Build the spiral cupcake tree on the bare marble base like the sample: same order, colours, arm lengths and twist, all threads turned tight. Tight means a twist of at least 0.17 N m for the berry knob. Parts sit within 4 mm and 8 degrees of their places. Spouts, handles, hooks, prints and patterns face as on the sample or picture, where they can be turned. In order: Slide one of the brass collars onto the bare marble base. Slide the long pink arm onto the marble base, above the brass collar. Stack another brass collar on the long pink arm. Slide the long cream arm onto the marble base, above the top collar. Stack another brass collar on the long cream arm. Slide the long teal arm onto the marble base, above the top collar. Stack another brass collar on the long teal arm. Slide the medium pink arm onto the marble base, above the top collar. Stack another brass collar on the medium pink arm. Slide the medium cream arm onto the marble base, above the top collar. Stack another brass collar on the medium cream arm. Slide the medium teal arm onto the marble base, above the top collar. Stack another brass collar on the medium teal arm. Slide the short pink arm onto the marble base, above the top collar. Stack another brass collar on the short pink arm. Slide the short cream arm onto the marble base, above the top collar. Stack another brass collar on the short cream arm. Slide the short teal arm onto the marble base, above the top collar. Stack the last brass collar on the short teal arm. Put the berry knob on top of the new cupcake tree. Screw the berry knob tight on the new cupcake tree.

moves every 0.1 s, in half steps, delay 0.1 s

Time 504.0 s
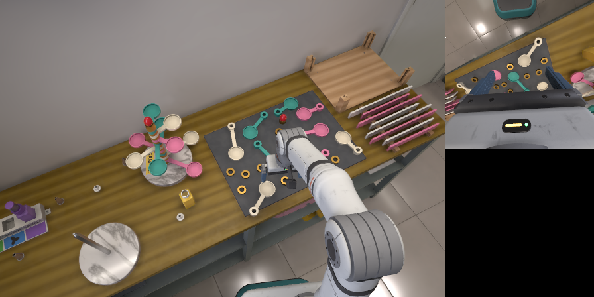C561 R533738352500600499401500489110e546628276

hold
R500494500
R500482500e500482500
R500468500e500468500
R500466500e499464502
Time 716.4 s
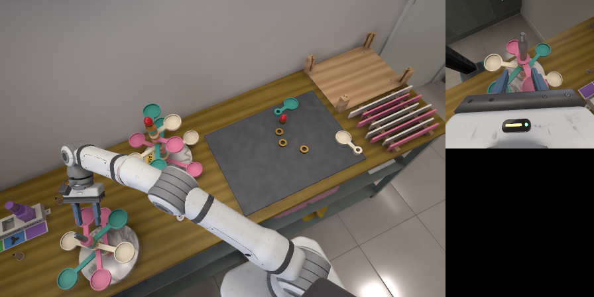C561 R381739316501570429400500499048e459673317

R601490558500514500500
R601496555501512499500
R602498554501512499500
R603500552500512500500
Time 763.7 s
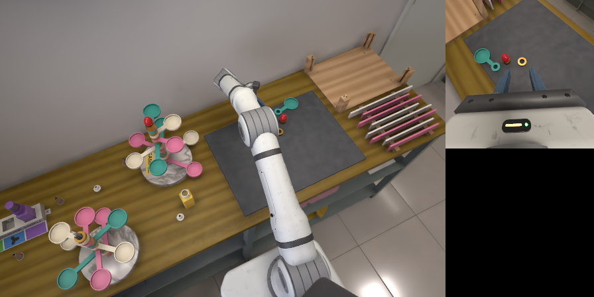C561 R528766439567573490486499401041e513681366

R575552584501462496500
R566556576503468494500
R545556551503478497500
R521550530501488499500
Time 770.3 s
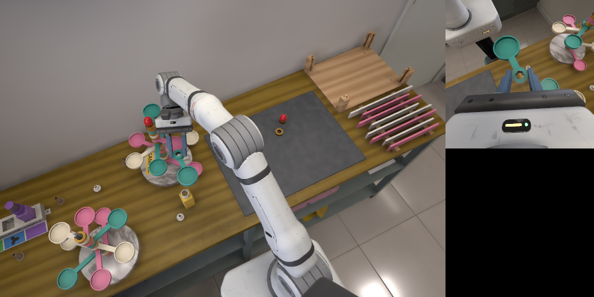C561 R449724365505571430400501493033e497649336

R416470422499544501500
R417474425500544500500
R417476425500544500500
R414476425500542500500
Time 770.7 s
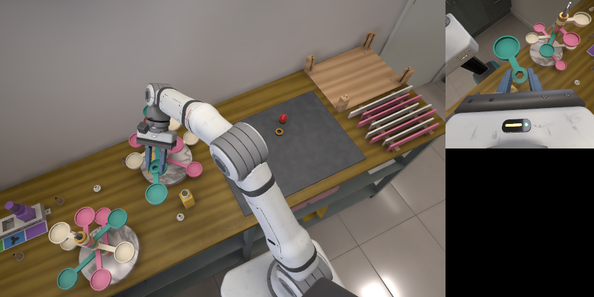C561 R431717348483571432403501525033e498641325

R414478425499542501500
R414480425499542501500
R412482427500544500500
R411484426500544500500
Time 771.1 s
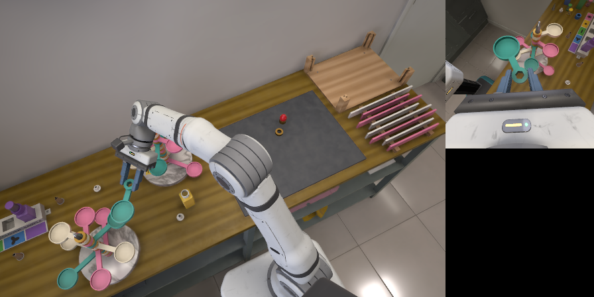C561 R414713333464570439414501551033e499635314

R411488426500544500500
R411492426500542500500
R410494427501542501500
R410500427501542501500
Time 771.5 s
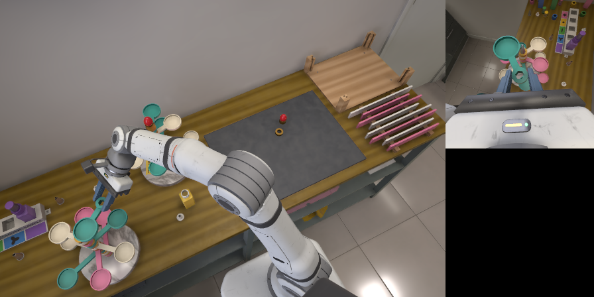C561 R399711320450571450430501571033e499631303

R411510428500542503500
R419522435499536501500
R440536457500524500500
R462540477500514500500
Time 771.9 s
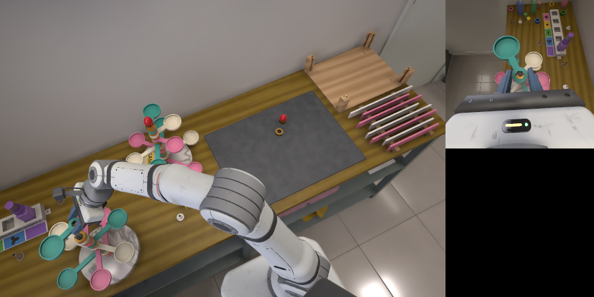C561 R380713305438571467453501588033e495630295

R483532492
R493522496
R499510499
hold
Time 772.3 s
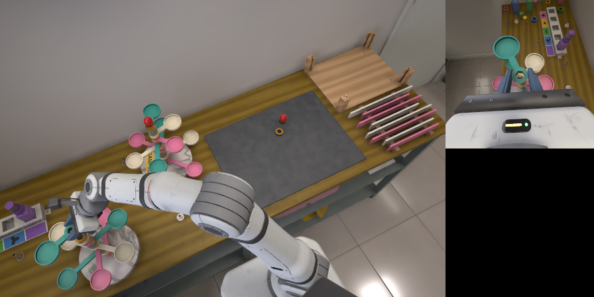C561 R376719303437571469457500590033e491633294

hold
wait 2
R497510497
R496520496
R496528496
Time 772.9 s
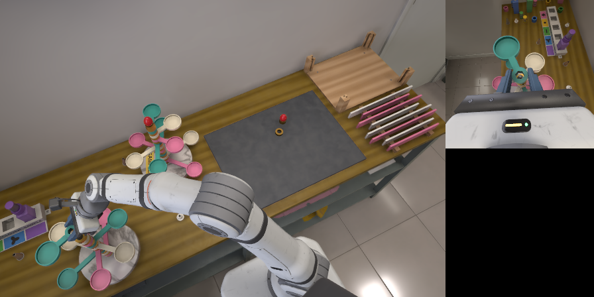C561 R376720303437571469457500590033e490633294

R497528500
R500528500
R500528500
R500530500
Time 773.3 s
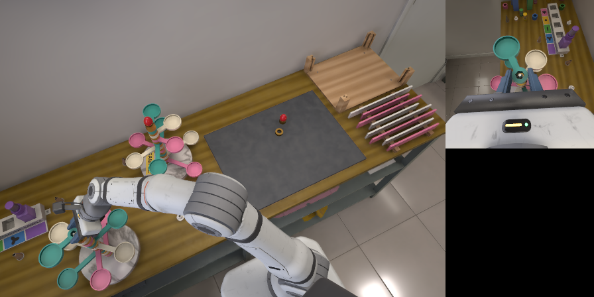C561 R376726302437571469457500590033e487635295

R500530500
R500524500
R500516500
hold
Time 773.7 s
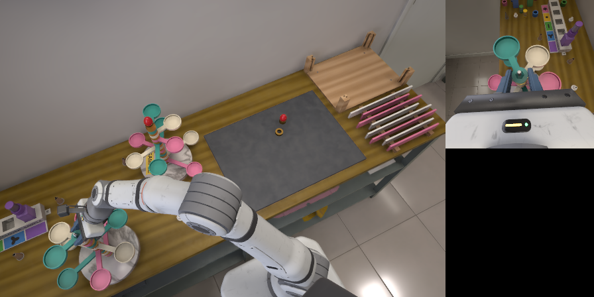C561 R376732302437571469457500590033e485636296

hold
R500504500500500500512
hold
hold
hold
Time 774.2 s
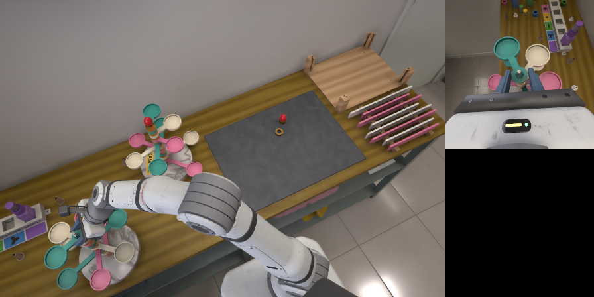C561 R376732302436571469457500590041e484637296

hold
hold
R517488508
R533476517
R551466524
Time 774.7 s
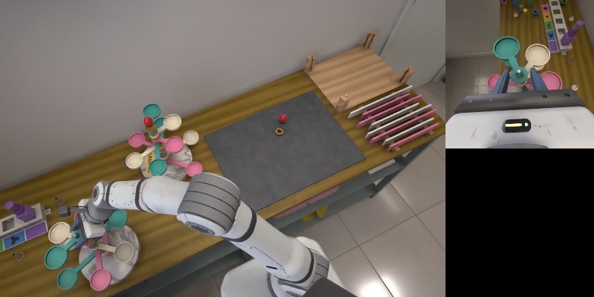C561 R376732303437571469457500590045e485636296

R560464529500500500503
R573474541500504500500
R585488555500506500500
R593506564500510500500
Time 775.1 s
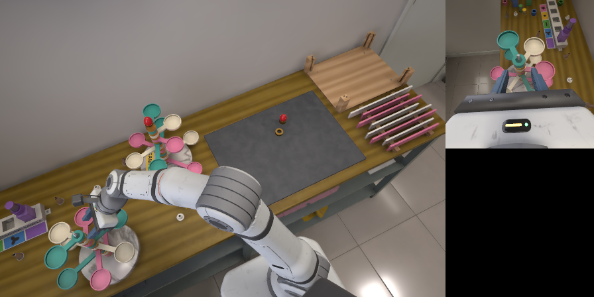C561 R388726309436571470457500590048e495631296

R590518567500512500500
R589530569500514497500
R587534570500514497500
R586538572501514499500
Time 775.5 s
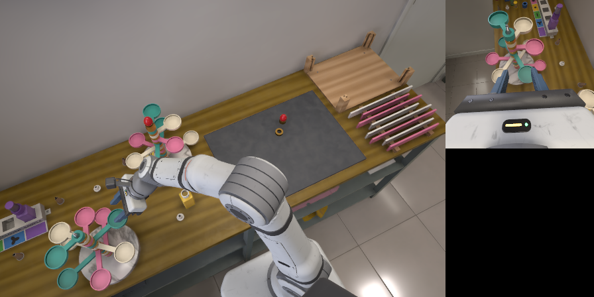C561 R404727320434570474464500593048e505627299

R585540570500514500500
R583540569500516500500
R583542569500516500500
R585542570501516499500
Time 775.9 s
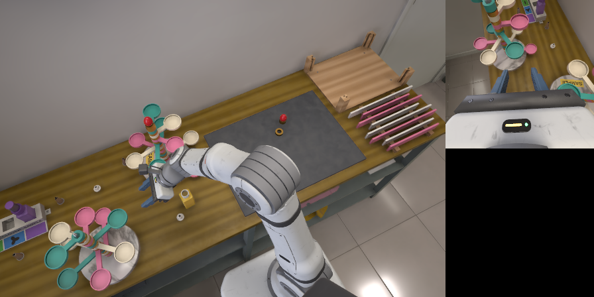C561 R423736336431570481474501597048e510627304

R585542570501514499500
R585540570501514499500
R585538570500514500500
R586536569500516500500
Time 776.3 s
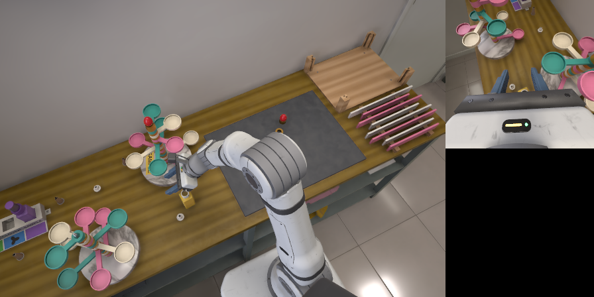C561 R440744350430570489484500599048e514628312

R587536570500516500500
R587534570501516499500
R587532570500514497500
R587530570500514497500
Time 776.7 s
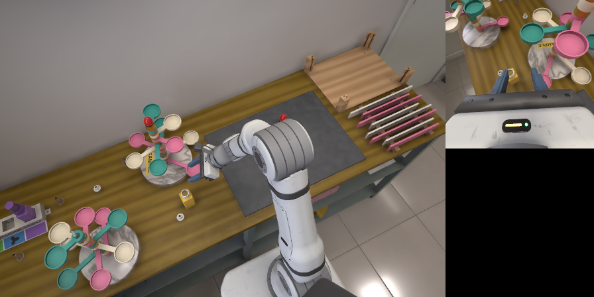C561 R457751364429570496495500600048e519631322

R589528572500516500500
R589528572500516500500
R590526573500514500500
R590524573501514499500
